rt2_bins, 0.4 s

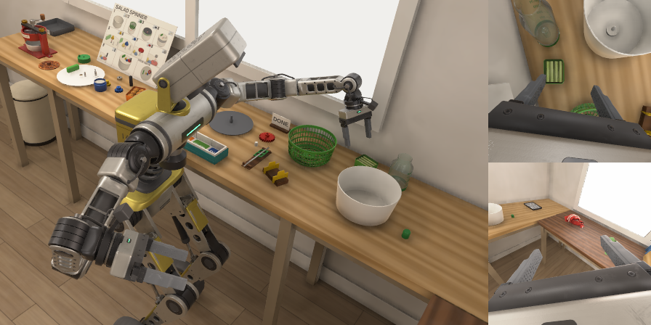R 419 -517 381, 87 41 -28, 49 -77 42, 110. L 518 480 153, 37 -11 -92, -56 -82 -13, 85. Base. Camera 752 -1000 1081, -33 72 -60, 88 47 8

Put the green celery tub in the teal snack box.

0 128 128 128 128 128 128 0 151 150 89 139 123 163 59 128 128 128
